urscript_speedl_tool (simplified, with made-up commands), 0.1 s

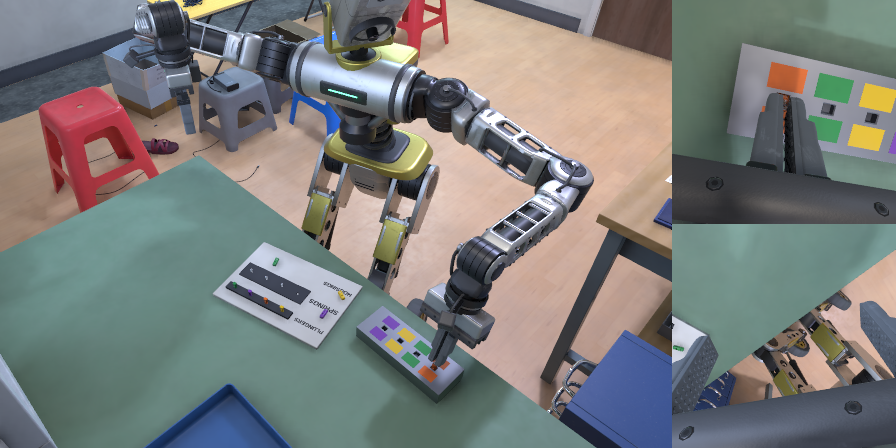R -329 622 1024, 0 100 0, -31 0 95, 110. L 175 821 539, -24 94 -23, -69 0 72, 4. Base. Camera 879, 0 68 73, 100 1 0

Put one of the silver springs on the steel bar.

right: speedl(in_tool([0.000, 0.000, 0.000, 0.00, 0.00, 0.00]), a=5)
right: rq_move(0)
left: speedl(in_tool([0.013, 0.000, 0.007, 0.01, -0.59, 0.00]), a=5)
left: rq_move(241)
set_base([0.000, 0.000, 0.00])
